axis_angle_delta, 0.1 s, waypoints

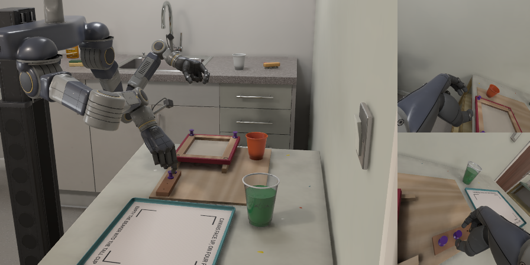R 430 -119 59, 12 12 -99, 71 -71 0, 17, tips 15 24 125, 15 70 125, 6 44 74, -10 40 66, -22 39 60. L 422 391 228, 35 -75 -56, -91 -42 -1, 42, tips 15 -18 124, 24 -75 126, 6 -75 125, -10 -40 66, -21 -39 59. Base. Camera 806 -1499 646, -19 93 -31, 98 19 -2

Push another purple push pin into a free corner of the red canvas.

right position: 0.2 0.2 -2.0; rotation: -0.87 0.38 -0.30 0.1; gripper: 1.9; thumb: 0.0 -0.1 -0.1; index: 0.0 0.0 0.0; middle: 0.0 -0.1 0.0; ring: 0.0 0.0 -0.1; little: 0.0 0.0 0.0
left position: 0.0 0.0 -0.1; rotation: 0.47 0.88 0.07 0.7; gripper: 4.2; thumb: 0.0 0.0 0.0; index: 0.0 0.0 0.0; middle: 0.0 -0.1 0.0; ring: 0.0 0.0 -0.1; little: 0.0 0.0 0.0
base: 0.0 0.0 0.0
